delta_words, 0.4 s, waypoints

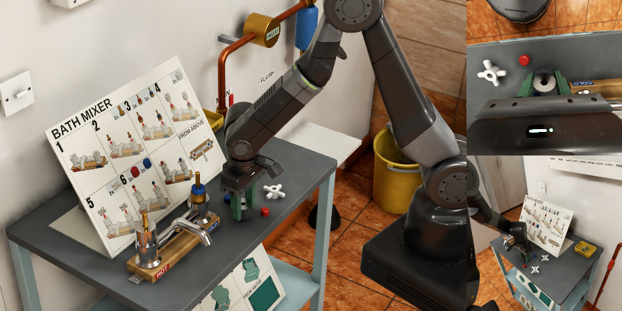R 20 1023 1302, 0 100 0, -58 0 -82, 41. Base. Camera 1046, 0 56 83, 100 0 0

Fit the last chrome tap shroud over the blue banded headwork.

R up 10 tipaway 0 close 10 B500500500
